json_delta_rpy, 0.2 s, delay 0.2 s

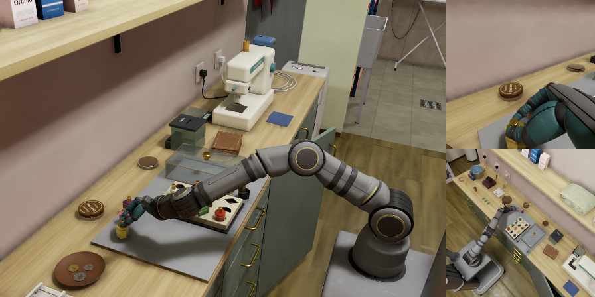R 724 186 68, 60 46 -66, 61 -79 0, 3, tips 13 28 104, 14 49 106, 5 37 57. Base. Camera 159 1012 845, 29 -83 -48, -93 -36 6

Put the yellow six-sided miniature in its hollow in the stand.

{"arm": {"position": {"x": -9.2, "y": -32.5, "z": 7.4}, "rotation": {"roll": 0.0, "pitch": 0.0, "yaw": -6.7}, "grip": 0.00}}
